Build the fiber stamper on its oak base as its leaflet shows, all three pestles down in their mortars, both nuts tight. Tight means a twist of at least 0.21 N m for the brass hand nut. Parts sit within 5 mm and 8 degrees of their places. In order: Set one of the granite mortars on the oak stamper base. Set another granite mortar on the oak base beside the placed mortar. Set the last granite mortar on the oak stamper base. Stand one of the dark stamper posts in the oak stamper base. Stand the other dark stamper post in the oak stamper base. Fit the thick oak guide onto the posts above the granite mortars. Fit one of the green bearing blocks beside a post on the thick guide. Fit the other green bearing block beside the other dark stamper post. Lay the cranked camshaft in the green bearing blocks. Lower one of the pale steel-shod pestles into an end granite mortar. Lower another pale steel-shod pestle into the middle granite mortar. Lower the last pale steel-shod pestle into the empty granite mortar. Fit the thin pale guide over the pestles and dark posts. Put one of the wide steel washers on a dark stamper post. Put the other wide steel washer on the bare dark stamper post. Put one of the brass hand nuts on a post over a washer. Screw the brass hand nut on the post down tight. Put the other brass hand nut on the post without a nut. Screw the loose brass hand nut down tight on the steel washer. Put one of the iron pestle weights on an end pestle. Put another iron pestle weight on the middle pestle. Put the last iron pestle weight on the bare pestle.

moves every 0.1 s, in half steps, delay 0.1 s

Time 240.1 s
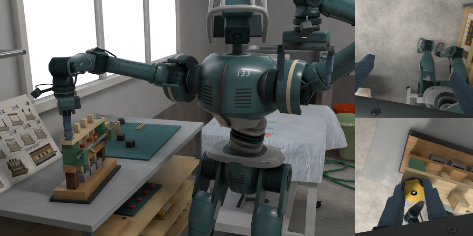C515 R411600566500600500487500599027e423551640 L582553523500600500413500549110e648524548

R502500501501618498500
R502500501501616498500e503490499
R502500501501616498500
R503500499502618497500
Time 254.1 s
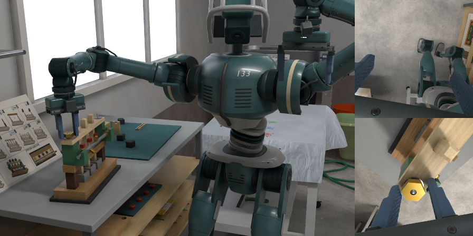C515 R412601566501600500565500576039e423550641 L583554523500600500413500549110e648524548

R500500500500382500500
R500500500498382499500
R500500500498384499500e500502500
R500502500498384499500
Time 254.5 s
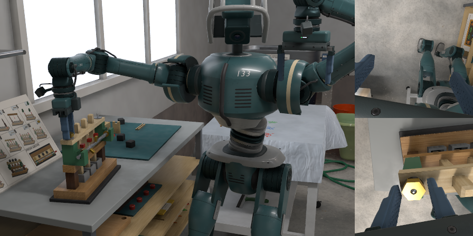C515 R412601566501600501483500599039e423552640 L583554523500600500413500549110e648524548

R500500500497382501500
R499500502499384502500
R500500500500384500500e499502497
R500500500500384500500
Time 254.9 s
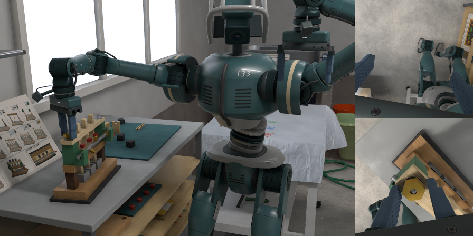C515 R412601566500600501413500550039e422553640 L583553523500600500413500549110e648524548

R500500500498384499500
R500500500498384499500e500500500
R500500500500384500500
R500500500500382500500
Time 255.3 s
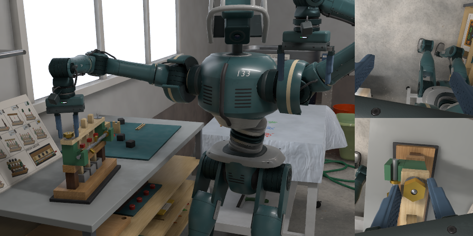C515 R412601566500600501406500466039e422553640 L583554523500600500413500549110e648524548

R500500500500384500500
R498500499498384499500
R500500500498382499500e500500504
R500500500500384500500
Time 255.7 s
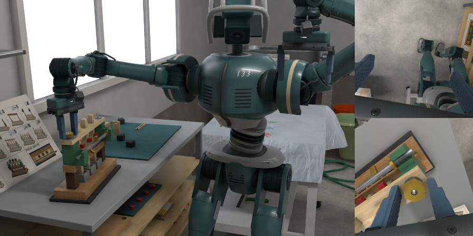C515 R412601566499600500466500406039e422554640 L583553523500600500413500549110e648524548

R500500500500384500500
R500500500500382500500
R500500500500384500500
R500500500500392500478e500498500
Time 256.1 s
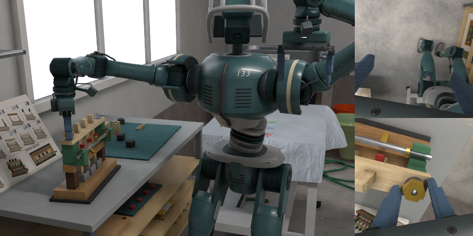C515 R412601566499600500541500409039e422555640 L583554523500600500413500549110e648524548

R500500500500432500500
hold
R500500500500496500500
R498500499500508500500
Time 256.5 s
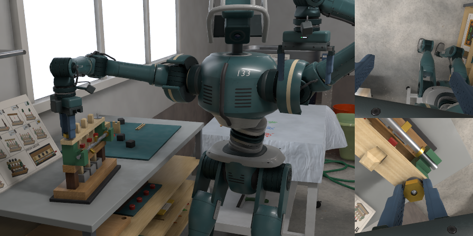C515 R412601566499600500574500432027e422555640 L583554523500600500413500549110e648524548

R500500500500548500500
R500500500500592500500
R500500500500614500500
R500500500500618500500e502490497
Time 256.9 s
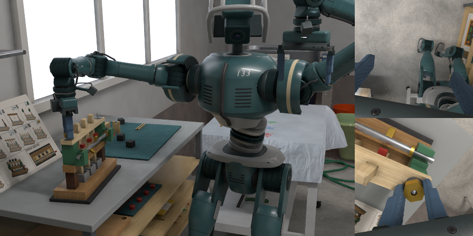C515 R412601566499600500536500407027e422555640 L583554523500600500413500549110e648524548

R500500500503616499500
R500500500503616499500
R501500503503618499500
R501500503503616499500
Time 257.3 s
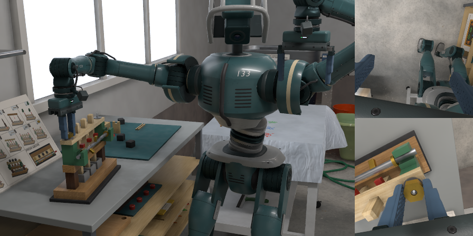C515 R411601565499600500443499418027e422554640 L583554523500600500413500549110e648524548

R501500503503616499500e502492497
R502500501504616497500
R503500502504618497500
R503500502501618498500
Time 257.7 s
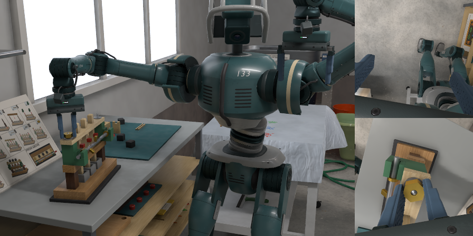C515 R411601565499600501402499481027e422553640 L583554523500600500413500549110e648524548

R503500502501616498500e502492501
R502500501502616497500
R502502501502618497500
R502502501501616498500
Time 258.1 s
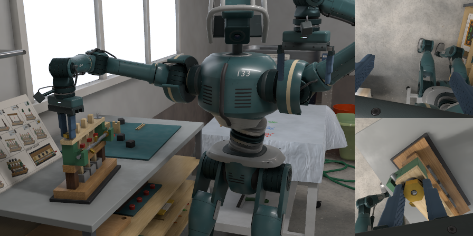C515 R411601565500600501429499571027e422552640 L583554523500600500413500549110e648524548

R503500502501618498500e502494501
R502500501501618498500
R502502501501618498500
R502502501502616497500
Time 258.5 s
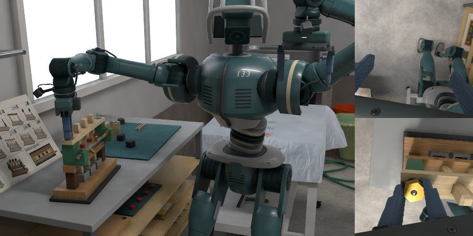C515 R411601566499600500509500600027e423552640 L583554523500600500413500549110e648524548

R502502501502616497500e502492501
R502502501501616498500
R503502499501618498500
R500502500502610497500
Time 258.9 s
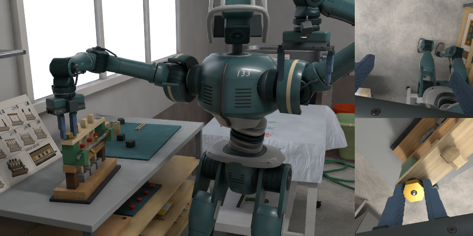C515 R412601566499600499575501566027e423550641 L583553523500600500413500549110e648524548

R500502500502570497500e502492497
hold
hold
hold
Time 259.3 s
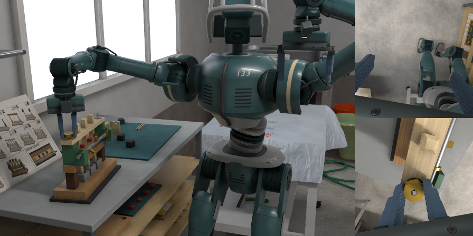C515 R411601566499600499595501530027e423549641 L583554523500600500413500549110e648524548

R503500499502502497515
R503500499501502498512
R503500499501500498500
R500500500
R498500499501476498500
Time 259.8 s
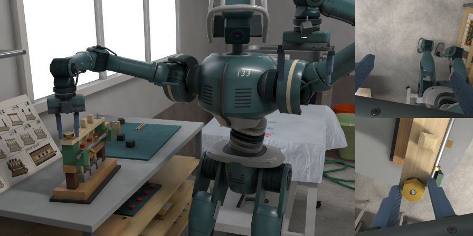C515 R412601566500600499595501530039e423549641 L583554523500600500413500549110e648524548

R498500499501436498500
R500500500498406499500
R501500503498396499500
R501500503500396500500
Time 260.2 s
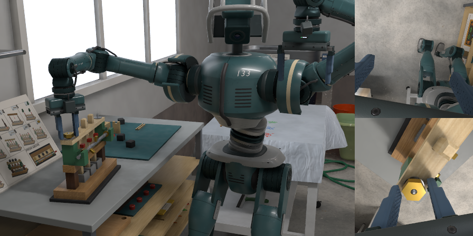C515 R412601565501600499576500566039e423550640 L583554523500600500413500549110e648524548

R500500500500396500500e501498498
R500500500500394500500
R500500500498394499500
R500500500498394499500
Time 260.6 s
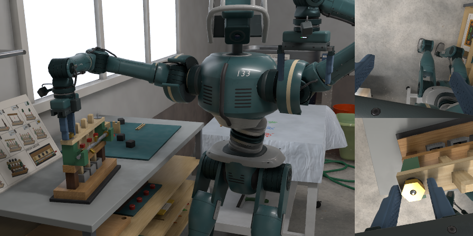C515 R412601566501600501507499600039e423551640 L583554523500600500413500549110e648524548

R500500500500396500500
R498500499500396500500e501498498
R500500500498394499500
R500500500498396499500
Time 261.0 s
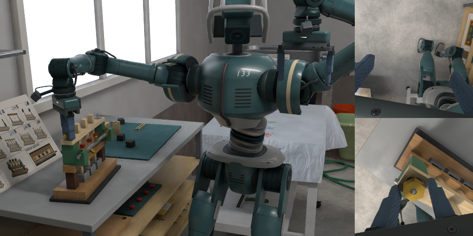C515 R412601566501600501427500569039e422552640 L583554523500600500413500549110e648524548

R500500500498396499500
R500500500498396499500
R499500502500396500500
R499500502500418500478e500498500
